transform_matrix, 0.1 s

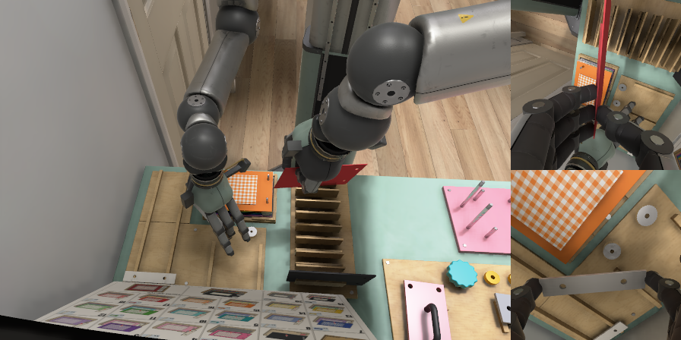R 450 -204 71, 2 -6 -100, 54 84 -4, 106, tips 0 -65 145, 23 88 140, 0 58 147, -23 91 139. L 415 -31 260, -31 -24 -92, 87 32 -37, 0, tips 0 8 144, 23 -6 146, 0 -6 146, -23 -6 146. Base. Camera 793 0 783, -55 -17 -82, -26 96 -2
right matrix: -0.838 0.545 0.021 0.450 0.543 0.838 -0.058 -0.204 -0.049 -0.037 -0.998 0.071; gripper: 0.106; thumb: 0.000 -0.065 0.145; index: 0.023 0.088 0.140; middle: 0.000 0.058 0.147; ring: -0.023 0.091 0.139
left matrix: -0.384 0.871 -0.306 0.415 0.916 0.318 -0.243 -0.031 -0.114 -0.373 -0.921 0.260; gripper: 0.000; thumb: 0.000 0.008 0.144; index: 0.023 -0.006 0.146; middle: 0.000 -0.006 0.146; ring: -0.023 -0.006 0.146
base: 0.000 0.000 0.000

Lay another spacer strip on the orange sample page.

right matrix: -0.655 0.755 0.018 0.411 0.753 0.655 -0.058 -0.167 -0.056 -0.024 -0.998 0.074; gripper: 0.089; thumb: 0.000 -0.046 0.148; index: 0.023 0.084 0.142; middle: 0.000 0.029 0.146; ring: -0.023 0.093 0.137
left matrix: -0.535 0.794 -0.289 0.475 0.821 0.409 -0.399 -0.036 -0.199 -0.451 -0.870 0.271; thumb: 0.000 -0.006 0.136; index: 0.023 0.002 0.143; middle: 0.000 0.000 0.143; ring: -0.023 0.002 0.143
